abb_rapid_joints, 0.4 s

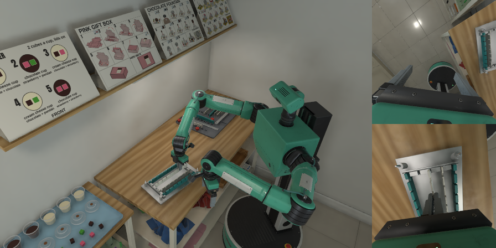R joints 97 33 -108 93 -85 75 29, 619 -154 75, -1 0 -100, -51 86 0, 3. L joints 117 48 -100 96 -71 98 -132, 588 275 319, 0 0 -100, 0 -100 0, 110. Torso joints 565. Base. Camera 917 1061 1329, -21 -78 -59, -97 25 2
T_ROB_R: MoveAbsJ [96.7,32.9,-108.2,93.5,-85.0,75.4,28.7], vmax, fine, tool0;
T_ROB_R: g_MoveTo 3.0;
T_ROB_L: MoveAbsJ [117.1,47.8,-100.0,96.0,-71.0,98.2,-132.0], vmax, fine, tool0;
T_ROB_L: g_MoveTo 110.0;
Set_torso [564.7];
Set_base [0.0,0.0,0.0];

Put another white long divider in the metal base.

T_ROB_R: MoveAbsJ [95.2,32.7,-108.7,93.1,-86.4,74.0,28.8], vmax, fine, tool0;
T_ROB_R: g_MoveTo 0.1;
Set_base [0.0,-0.1,0.0];
